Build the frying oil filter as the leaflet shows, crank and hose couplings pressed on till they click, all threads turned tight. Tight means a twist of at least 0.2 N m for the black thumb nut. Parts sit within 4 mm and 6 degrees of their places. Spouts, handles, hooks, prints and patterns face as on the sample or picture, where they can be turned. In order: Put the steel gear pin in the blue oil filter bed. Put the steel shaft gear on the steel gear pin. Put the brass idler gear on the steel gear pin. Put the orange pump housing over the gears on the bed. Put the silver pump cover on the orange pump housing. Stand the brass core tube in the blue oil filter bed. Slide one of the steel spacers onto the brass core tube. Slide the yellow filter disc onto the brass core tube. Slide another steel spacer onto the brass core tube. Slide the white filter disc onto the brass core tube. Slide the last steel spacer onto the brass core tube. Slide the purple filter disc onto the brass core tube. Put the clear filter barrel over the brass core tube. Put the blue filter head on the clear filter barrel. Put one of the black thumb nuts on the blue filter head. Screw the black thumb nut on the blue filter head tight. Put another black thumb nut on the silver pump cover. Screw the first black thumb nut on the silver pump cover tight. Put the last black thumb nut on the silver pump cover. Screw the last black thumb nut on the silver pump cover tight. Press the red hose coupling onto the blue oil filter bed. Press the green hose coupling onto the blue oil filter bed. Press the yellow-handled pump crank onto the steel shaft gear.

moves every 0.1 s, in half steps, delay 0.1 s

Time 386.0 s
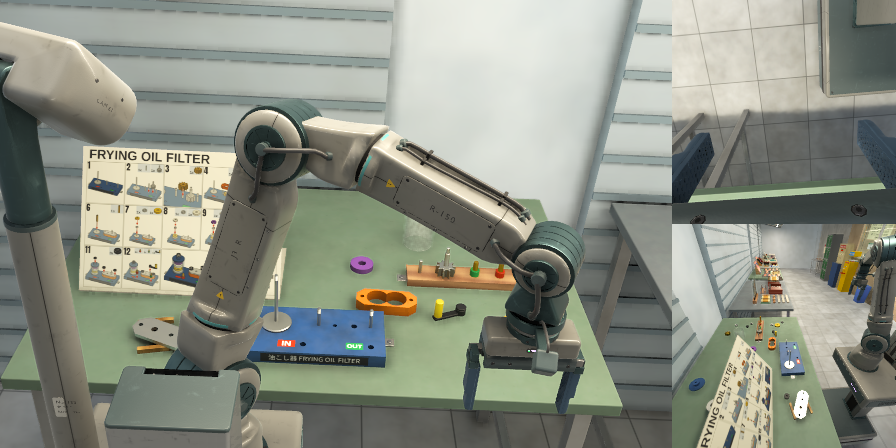C533 R563682425500600500400500502110e485609463

hold
R502502518504498500500
R503506544510496499500
R505510574516492500500
R506512600520488502500
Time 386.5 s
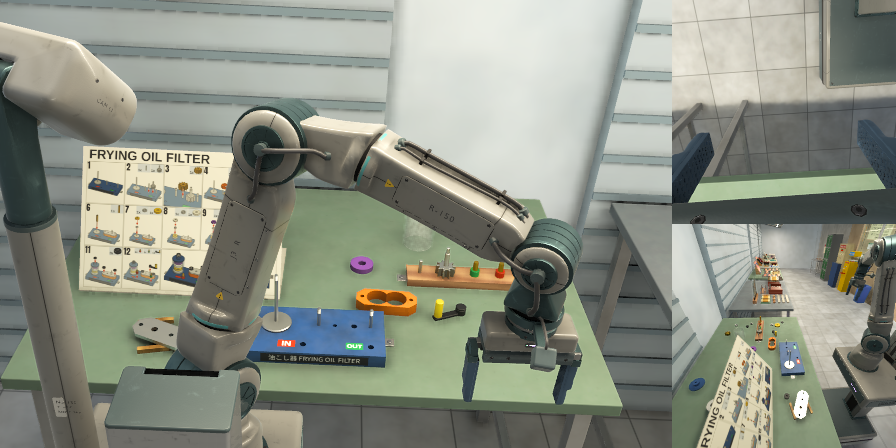C533 R564683432501600505400501500110e484608463

R506514616524488501500
R506516620526488501500e502504516
R506514620527488503500
R506514622527486503500
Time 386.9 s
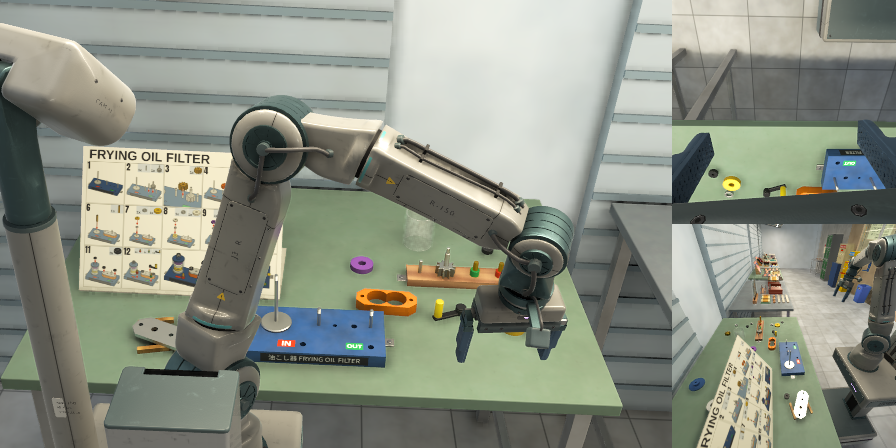C533 R565686457498597523400500491110e483608464

R506514622527486503500
R506514620527488505500
R506514618525488505500
R505512612525488505500e527516537
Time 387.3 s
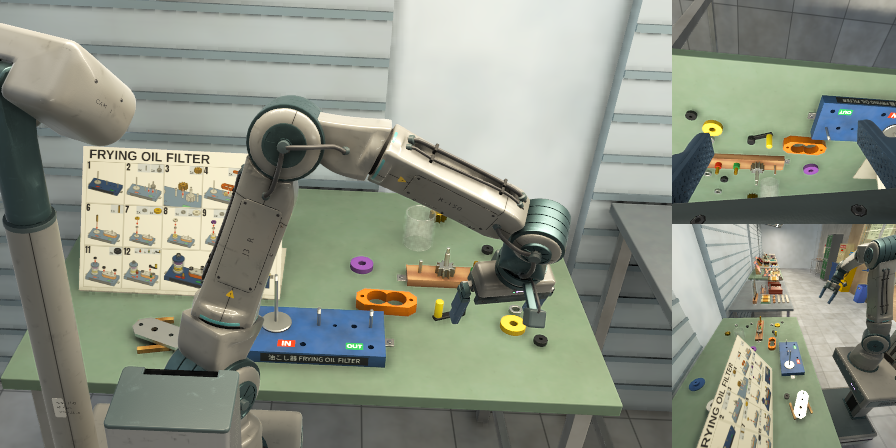C533 R566690487491590542402500480110e488611471

R503510594521490504500e524516535
R504508570515492504500
R503504540510496503500
R502500514
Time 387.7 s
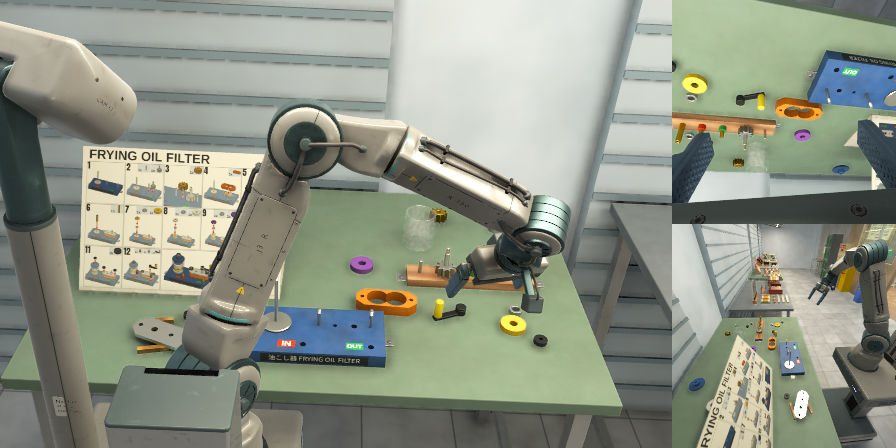C533 R567691502485584552404499474110e493614477

hold
hold
hold
R500494500
R500482500e498482500
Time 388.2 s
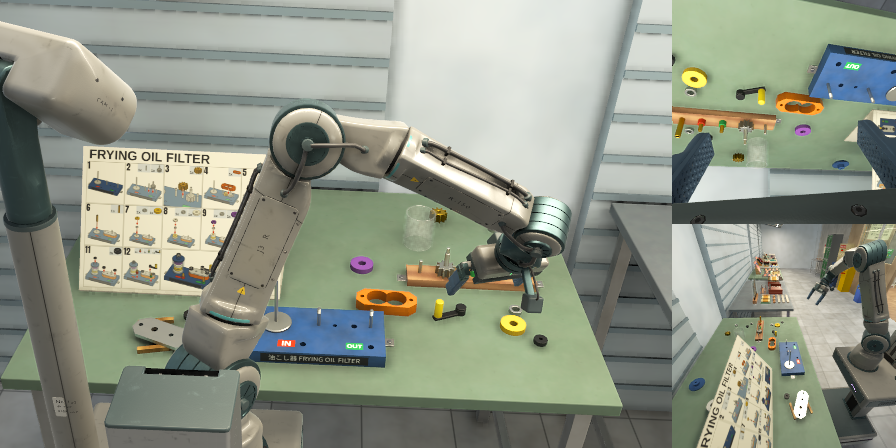C533 R567691503485584553404500474110e493614477

R500466500e498464500
R500454500e498456498
R500450498e496456498
R500452498e498458498
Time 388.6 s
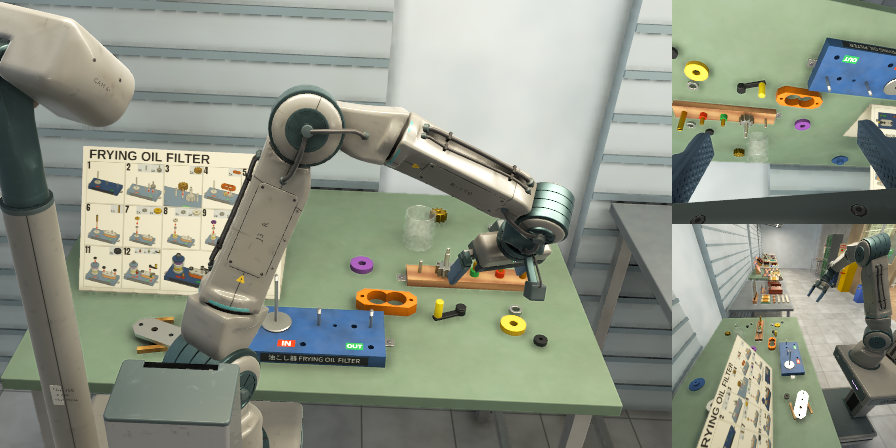C533 R567683503485584553404500474110e492606477

R500460500e500460500
R500474502e502462504
hold
hold
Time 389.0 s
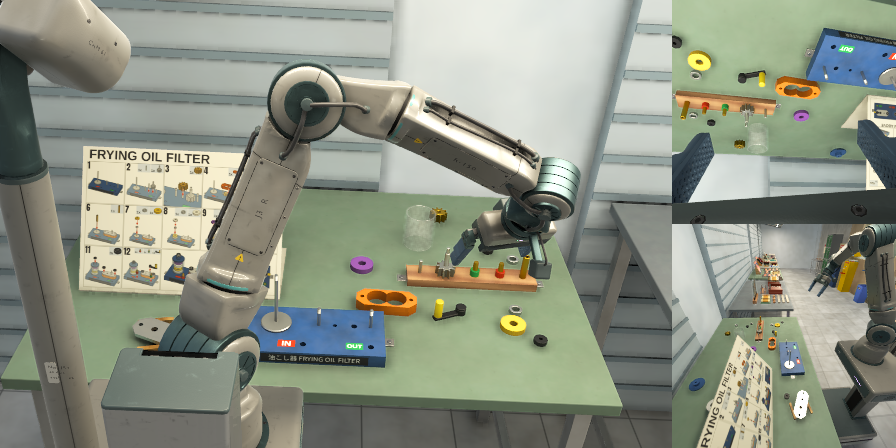C533 R567675503485584553404500474110e493598477

hold
hold
hold
B498500498
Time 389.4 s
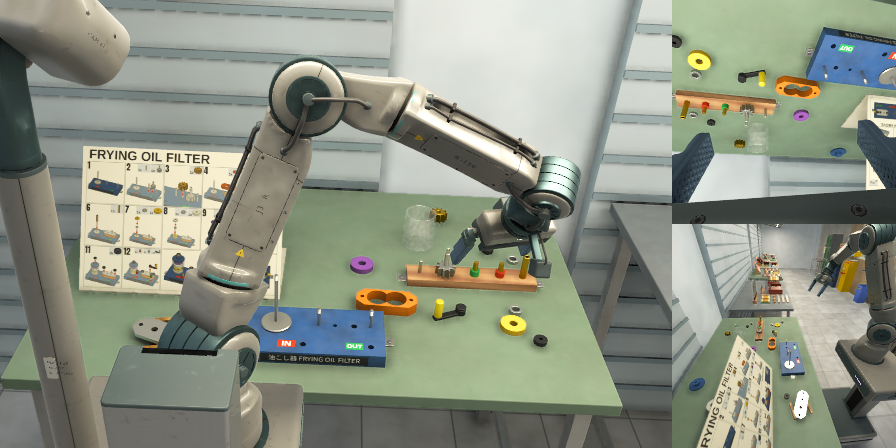C533 R567675503485584553404500474110e493599477

B489500489
B475501475
R501498492 B460501459
B450502449
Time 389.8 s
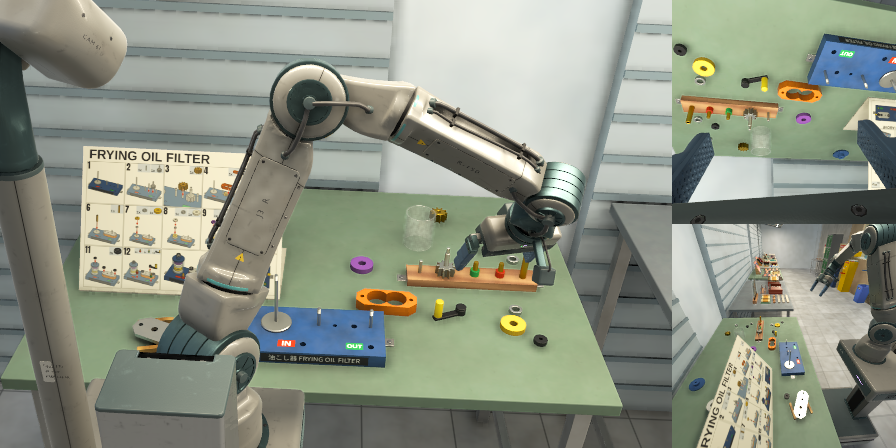C533 R570676491488584553402500478110e495599465

R499498494 B445503444
B445503444
B451502451
B461502462
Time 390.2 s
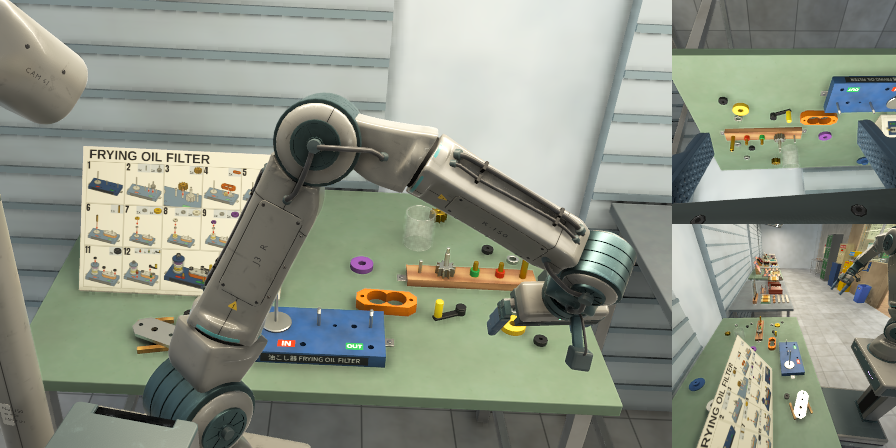C533 R575675452496584554400500493110e497599442

B474501475
B490501490
R501502508 B502500496
B509500487
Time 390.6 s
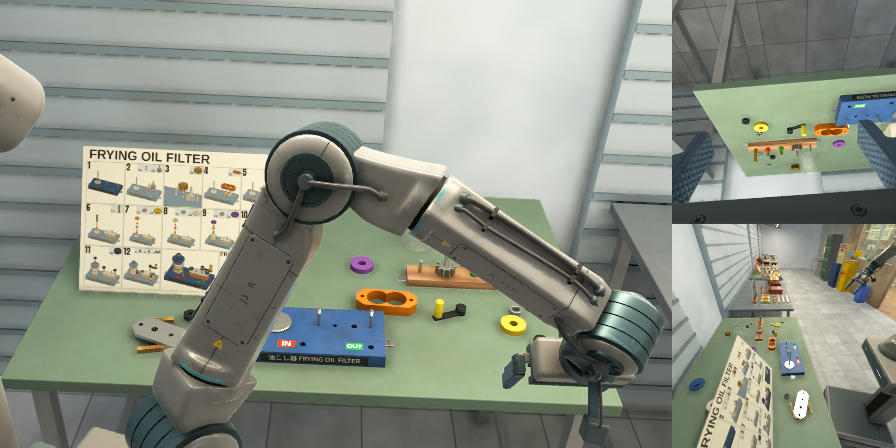C533 R575675429501583555400500502110e497599426

B514500473
R499498494 B519500460
B524499450
B529499442
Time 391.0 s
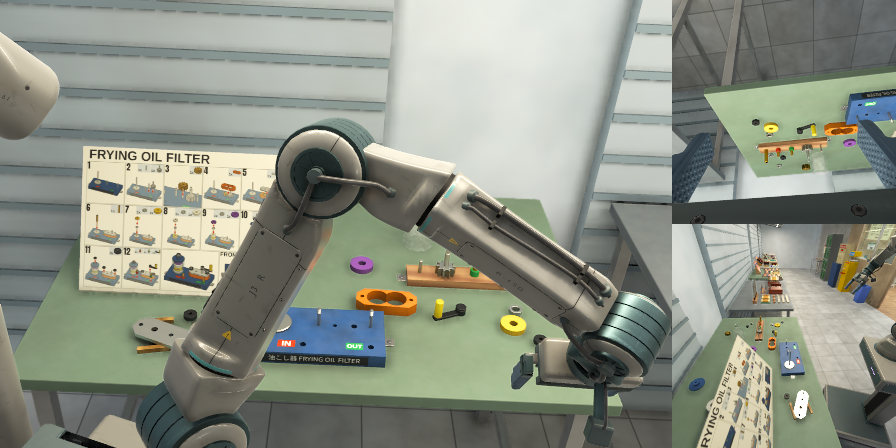C533 R579675428504584555400500508110e500599429

R502500500 B532498435
B535498429
B538497424
B540497422
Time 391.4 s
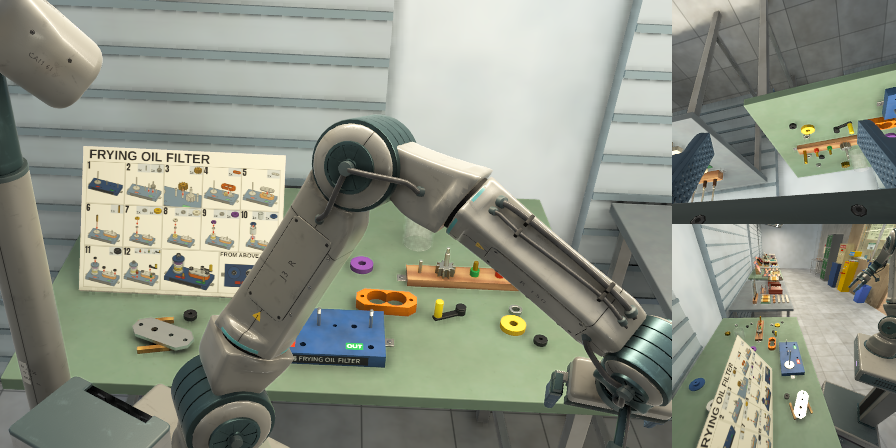C533 R588675416514584553404500526110e511599432

B540497420
R500500498 B540497420
B540497421
B539497424
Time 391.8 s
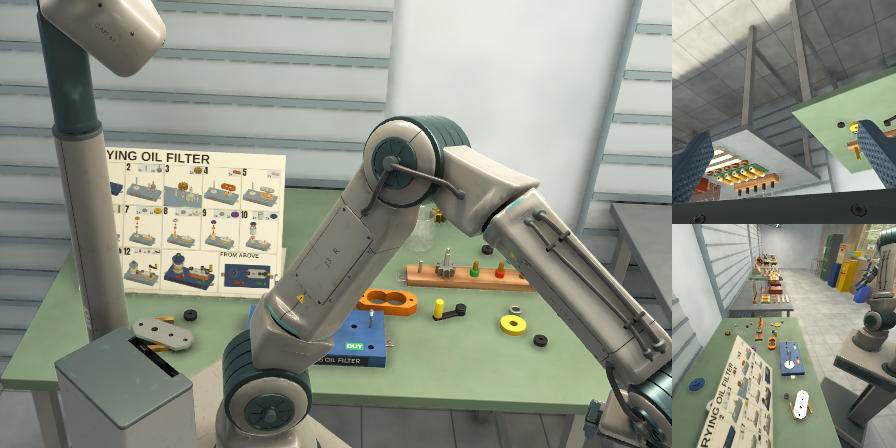C533 R597675398528584547414500551110e529599433

B536497430
R500500500 B533497436
B529498444
B525498453
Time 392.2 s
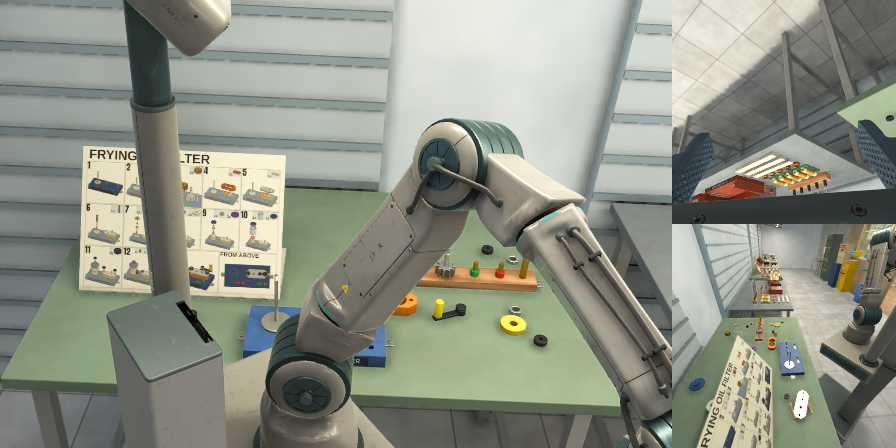C533 R601675381537584540427500568110e541599431

B520499463
R498500500 B515499472
R500500502 B510499482
hold
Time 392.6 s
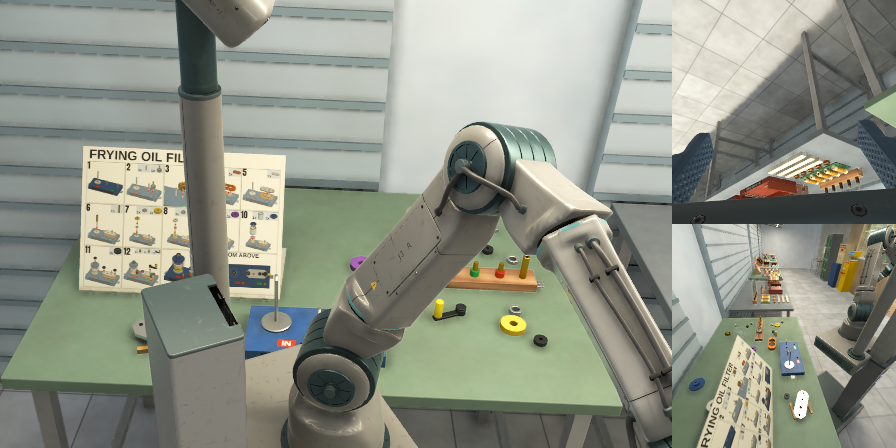C533 R601675374541584536435500576110e546599429

hold
hold
hold
hold
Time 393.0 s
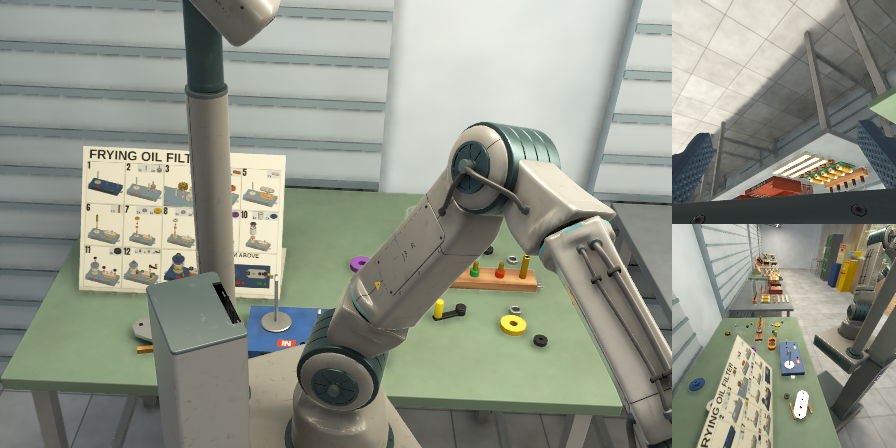C533 R602675373541584536435500576110e546599430

hold
hold
R495508529498500502460 B500500500
R489516562496500502460
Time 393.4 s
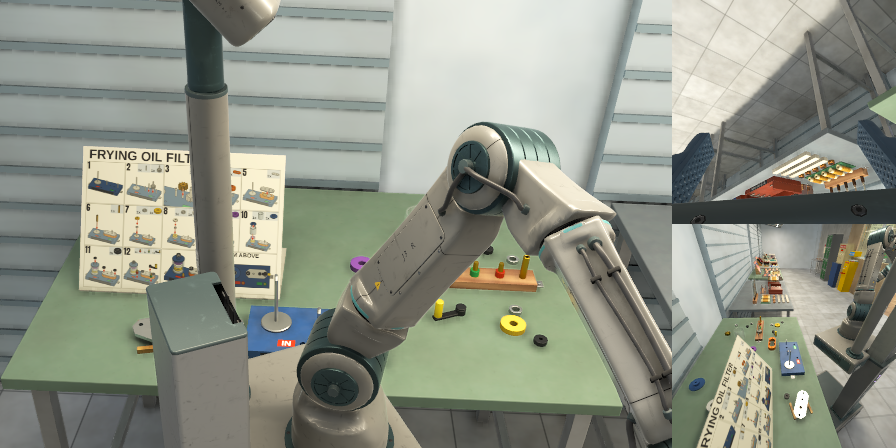C533 R601676375541584535435499576101e545598431

R481520593496500504460
R477526611495498507460
R478530619495498507467
R478530621495498507500
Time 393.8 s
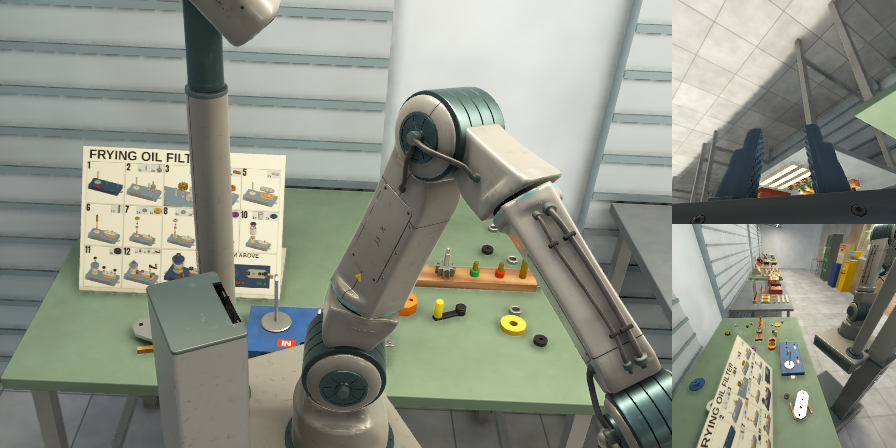C533 R597682398537587533434500576028e526591440

R476530620495500507500
R478530619495500507500
R478530621495498507500
R478530621495498507500
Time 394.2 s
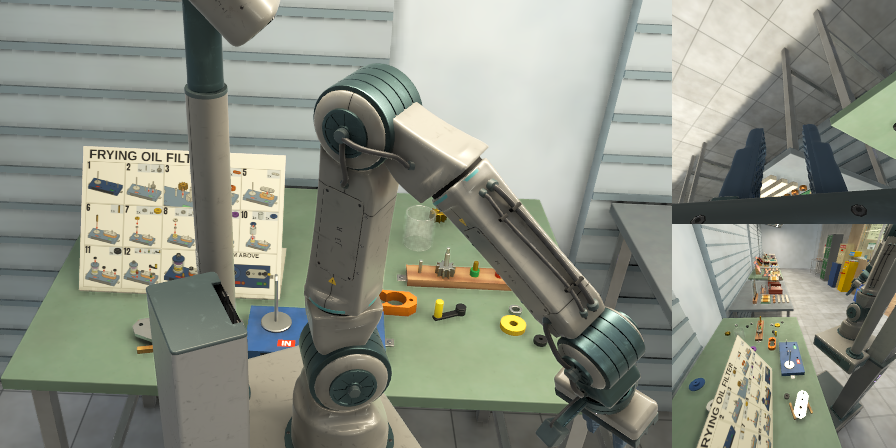C533 R592689425533590529434500575028e506589440

R478530619495498507500
R476530620495498507500
R478530619495500507500
R478530619495500507500
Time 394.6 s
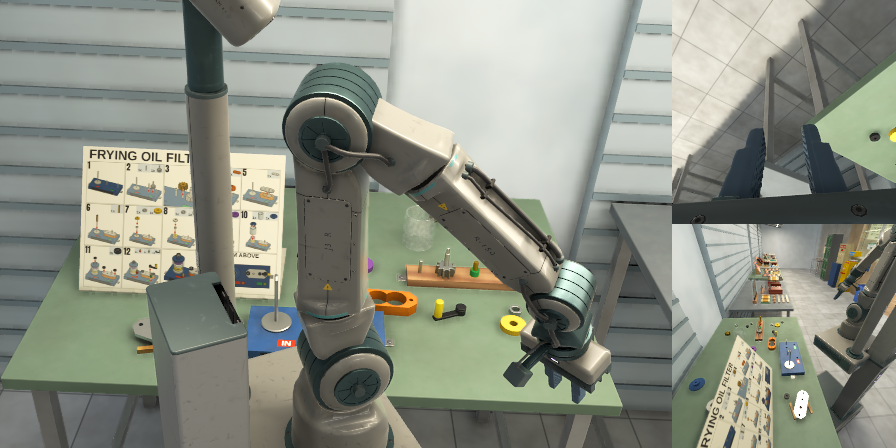C533 R588695448529592525433501575028e500589440

R478528621497500506500
R478528621497500506500
R478530619495498507500
R478530619495498507500
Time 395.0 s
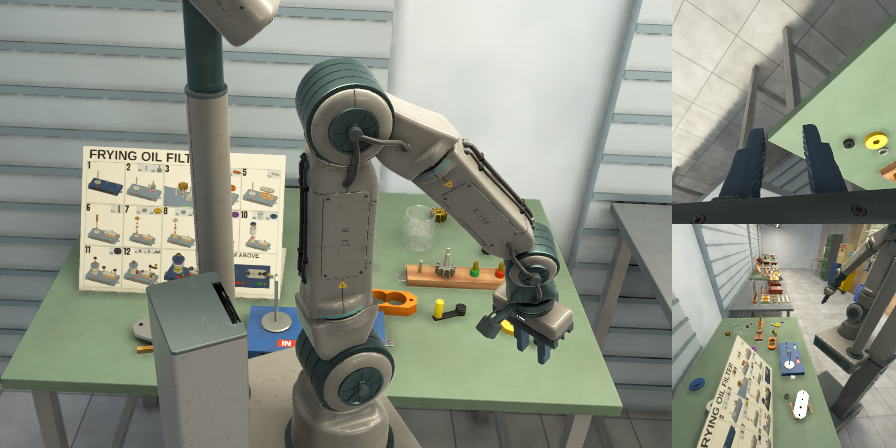C533 R582702478524595521433501574028e506589445

R478530621497500508500
R478530621497500508500
R480532621495500507500
R480532623495500507500
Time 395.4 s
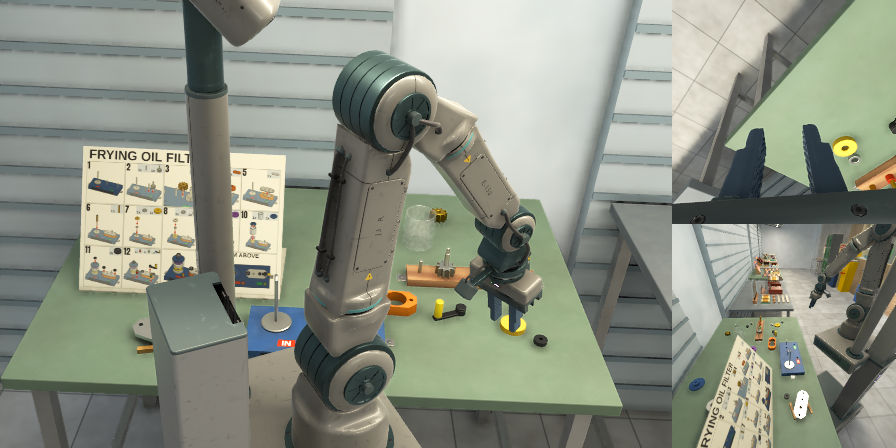C533 R578708501519596518433500574028e515589452

R480530623495498507500
R478530621495498507500
R478532619495500507500
R480532619495500505500
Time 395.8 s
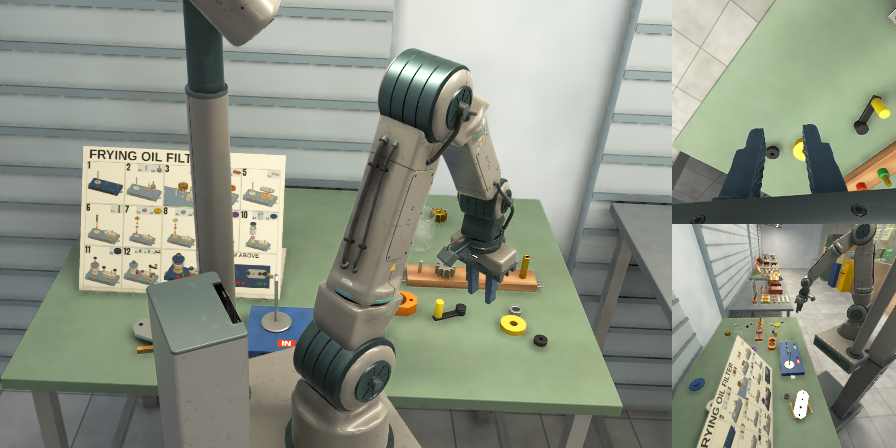C533 R573715528514598513432500573028e529593467

R480530621496500504500
R478530621497500506500
R478532619495498507500
R480534619495498505500
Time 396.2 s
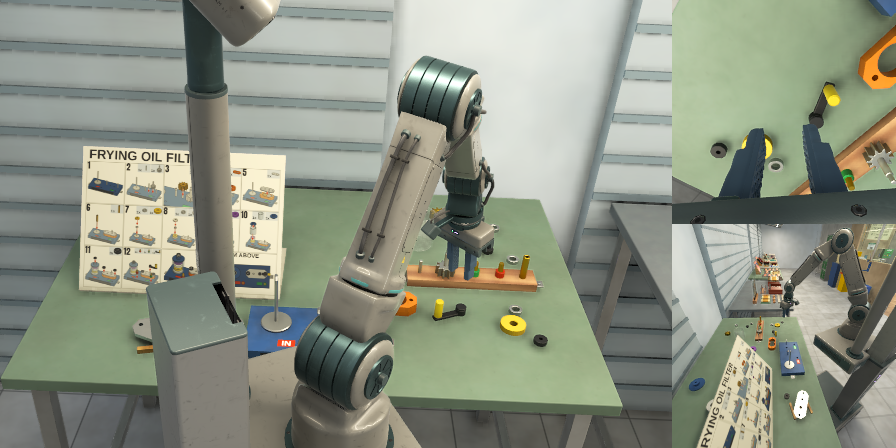C533 R568721555510599509432500573028e537603487

R480536619495500505500
R478540617497500506500
R477544615497498506500
R479548613495498505500
